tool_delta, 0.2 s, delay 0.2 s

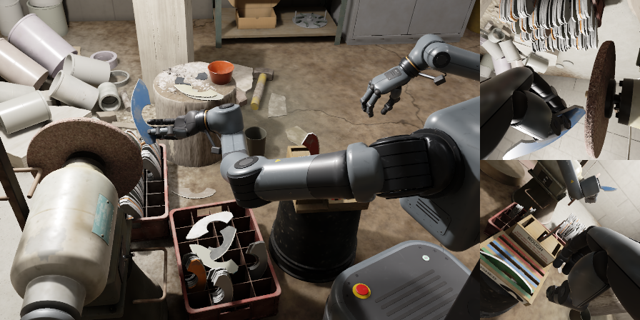R 423 755 1121, -8 100 6, -98 -7 -21, 28, tips 16 24 123, 26 69 124, 6 69 124, -13 40 66. L -227 775 1022, -94 -16 -30, 33 -68 -65, 0, tips 18 -37 123, 24 -52 124, 6 -53 124, -13 -48 121. Base. Camera 1302, 1 65 76, 100 -2 0

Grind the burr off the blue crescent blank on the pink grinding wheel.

R506531477481486473503t500498500i500502500m500501500r500500500 L487521476510534494500t507467484i498521489m500512493r500500500 B500500500
